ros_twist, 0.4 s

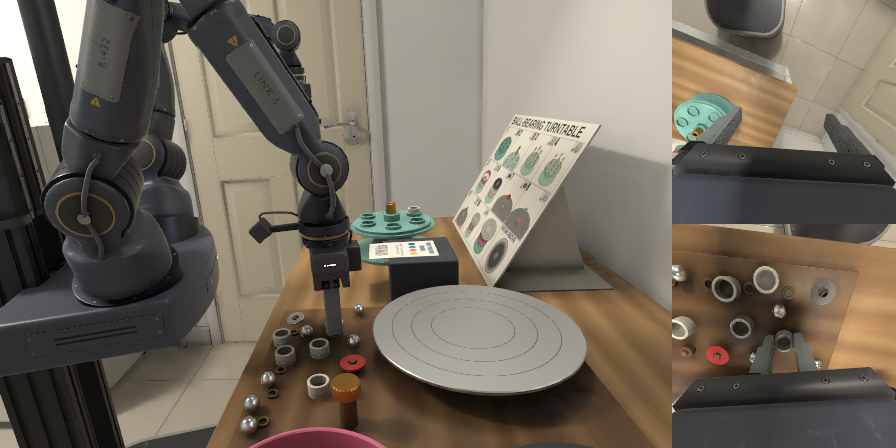R 364 -301 29, 0 0 -100, 11 99 0, 25. L 402 263 267, 0 0 -100, 0 100 0, 110. Base. Camera 282 -843 329, 17 95 -28, 98 -20 -8

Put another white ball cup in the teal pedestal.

right_twist: {linear: {x: 0.006, y: 0.004, z: 0.028}, angular: {x: 0.00, y: 0.00, z: 0.00}}
right_gripper: {position: 0.000}
left_twist: {linear: {x: 0.000, y: 0.000, z: 0.000}, angular: {x: 0.00, y: 0.00, z: 0.00}}
left_gripper: {position: 0.110}
cmd_vel: {linear: {x: 0.000, y: 0.000}, angular: {z: 0.000}}
